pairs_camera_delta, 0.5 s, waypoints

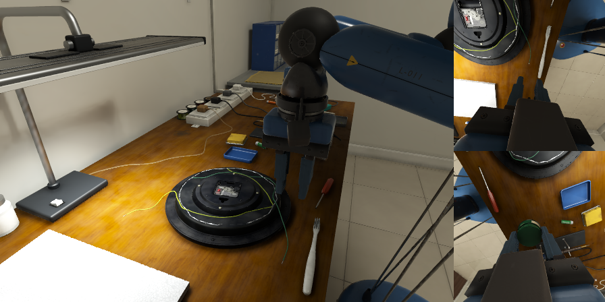R 200 -101 763, 1 89 45, -83 -24 50, 48. L 107 57 457, 2 89 46, 90 18 -39, 26. Camera 428, -2 -89 -46

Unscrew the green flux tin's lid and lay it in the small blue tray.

R: position x=+1 y=+67 z=+35 grip=-10 | L: position x=+1 y=+68 z=+35
